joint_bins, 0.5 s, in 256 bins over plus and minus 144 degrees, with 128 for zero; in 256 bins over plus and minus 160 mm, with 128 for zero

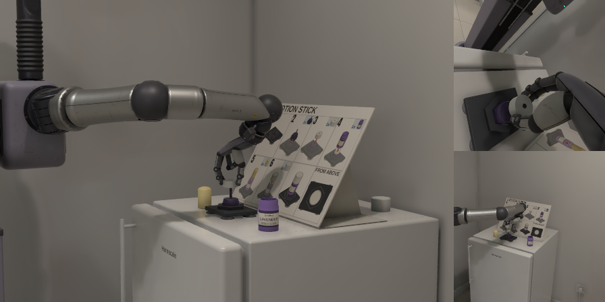R joints 106 67 68 71 -48 -101 -113, 438 -340 84, 0 0 -100, -48 88 0, 29, tips 13 17 104, 20 58 105, 6 58 105, -9 36 47. Torso joints 734. Base. Camera -403 -1760 320, 50 86 -10, 86 -51 0

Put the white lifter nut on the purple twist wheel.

127 131 130 130 128 132 134 44 128 128 128 128 128 128 128 128 128 128 128 128 129 128 128 128
